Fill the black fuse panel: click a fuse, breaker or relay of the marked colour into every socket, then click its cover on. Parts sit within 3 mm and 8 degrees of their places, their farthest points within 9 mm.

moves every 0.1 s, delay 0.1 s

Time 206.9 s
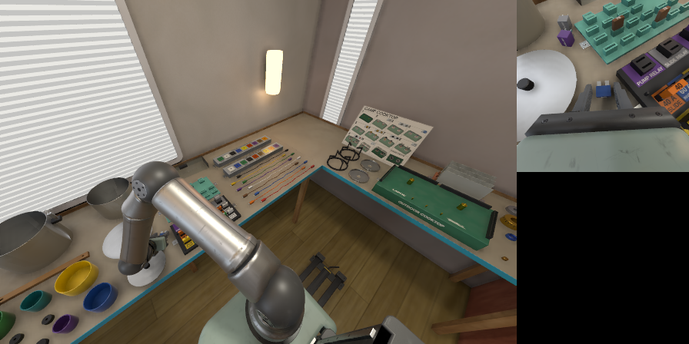C544 R388692344487565575599500517040e439577318

hold
R500500500500500500461
hold
hold
hold
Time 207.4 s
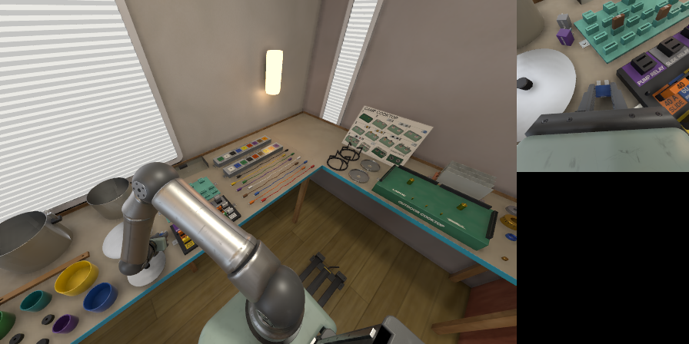C544 R388692344487564575599500517028e439577318

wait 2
R500495500
R501490501499500499500
R503485506492498494500
R505483513484496489500
R507483520478494486500e538479526
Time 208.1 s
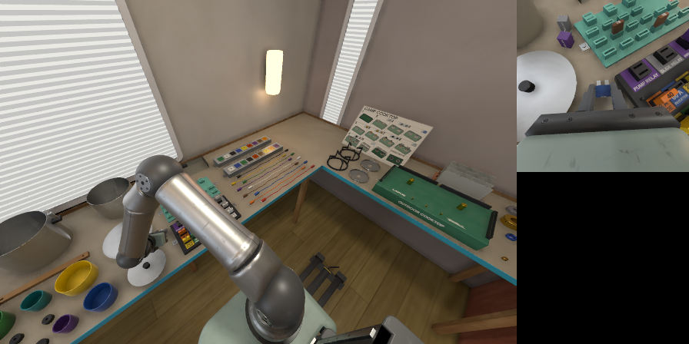C544 R390686347491574567598494520028e446569321

R508486524474492485500e540490534
R509490527472491485500e538503539
R509492528471490486500e534518542
R509495529471489487500e528532542
R510496529471489488500e519541537
